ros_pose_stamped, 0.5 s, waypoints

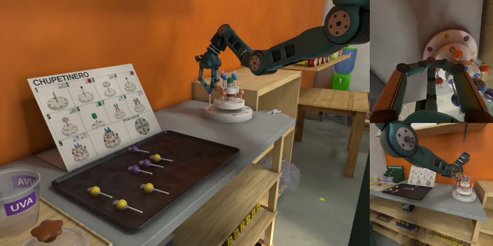R 678 -8 961, 3 -6 -100, -44 -90 4, 4, tips 0 -12 152, 11 6 153, -6 3 151. Base. Camera -341 796 1237, 79 -51 -33, -55 -84 -1
pose: {position: {x: 0.6778, y: -0.0082, z: 0.9609}, orientation: {x: 0.973, y: -0.228, z: 0.020, w: 0.026}}
gripper: {position: 0.0040}
thumb: {thumb_x: 0.0000, thumb_y: -0.0120, thumb_z: 0.1521}
index: {index_x: 0.0107, index_y: 0.0062, index_z: 0.1525}
middle: {middle_x: -0.0057, middle_y: 0.0033, middle_z: 0.1514}
base: {forward: 0.0000, left: 0.0000, turn_left: 0.000}

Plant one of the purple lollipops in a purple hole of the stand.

pose: {position: {x: 0.6772, y: -0.0082, z: 0.9560}, orientation: {x: 0.973, y: -0.228, z: 0.021, w: 0.024}}
gripper: {position: 0.0000}
thumb: {thumb_x: 0.0000, thumb_y: -0.0091, thumb_z: 0.1515}
index: {index_x: 0.0057, index_y: 0.0032, index_z: 0.1495}
middle: {middle_x: -0.0038, middle_y: 0.0019, middle_z: 0.1502}
base: {forward: 0.0001, left: 0.0000, turn_left: 0.000}
